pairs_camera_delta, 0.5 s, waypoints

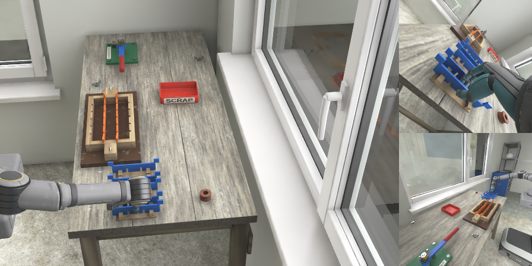R -186 219 1568, -2 75 66, -13 -66 74, 12, tips 13 26 104, 20 50 106, 5 51 105. Base. Camera 1151, 1 -80 -60

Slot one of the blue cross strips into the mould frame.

position x=+0 y=+0 z=+0 grip=-12 thumb thumb_x=+0 thumb_y=+7 thumb_z=+0 index index_x=+0 index_y=-4 index_z=-1 middle middle_x=+0 middle_y=-9 middle_z=+0 | base forward=+0 left=+0 turn_left=+0.0
